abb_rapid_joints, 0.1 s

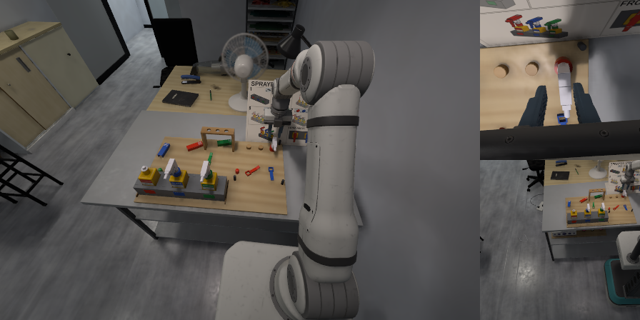R joints -7 37 92 0 51 6, 634 68 899, -1 0 -100, 2 -100 0, 33. Torso joints 463. Base. Camera -1 158 1489, 62 7 -78, 11 -99 0
MoveAbsJ [-6.9,37.2,92.4,-0.2,51.2,5.6], vmax, fine, tool0;
g_MoveTo 32.9;
Set_torso [463.4];
Set_base [0.0,0.0,0.0];

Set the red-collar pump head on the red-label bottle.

MoveAbsJ [-6.2,38.5,92.3,-0.2,49.5,4.7], vmax, fine, tool0;
